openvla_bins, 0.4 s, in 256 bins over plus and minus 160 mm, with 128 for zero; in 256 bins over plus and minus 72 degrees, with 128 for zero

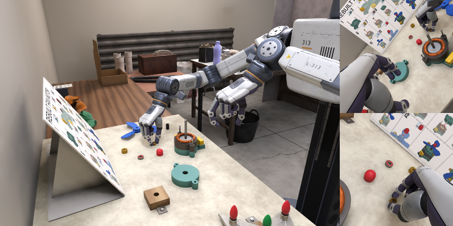R -61 109 916, 10 96 27, -78 25 -58, 1, tips 15 35 124, 16 59 125, 7 44 71, -10 40 63, -21 39 56. L 171 26 717, 2 93 38, 100 -4 5, 50, tips 15 -14 124, 24 -80 125, 6 -80 125, -10 -40 66, -21 -40 59. Base. Camera 462, -2 -92 -38

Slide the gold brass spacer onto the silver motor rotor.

130 118 124 128 128 128 0 128 128 128 128 128 128 128 128 126 128 128 126 128 128 127 128 128 128 128 128 128 133 128 128 128 128 128 128 128 128 128 128 128 128 128 128 128 128 128 128
